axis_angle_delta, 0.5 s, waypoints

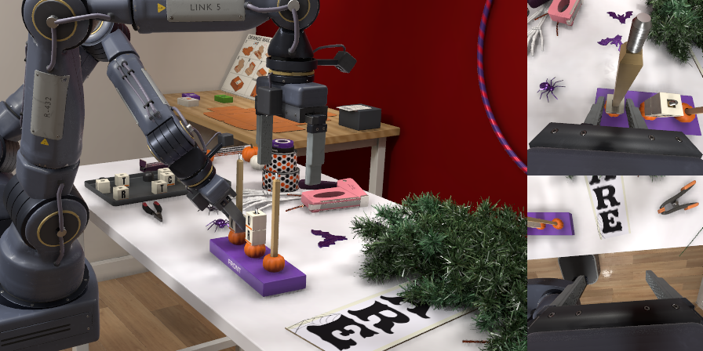R 321 -501 302, 0 0 -100, 0 -100 0, 110. L 465 -129 82, 63 -5 -77, -8 -100 0, 38. Base. Camera -254 -1316 571, 53 80 -27, 84 -54 3

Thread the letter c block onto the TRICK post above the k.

right position: 0.0 0.0 0.0
left position: -5.2 4.8 1.0; rotation: 0.00 0.01 1.00 7.5
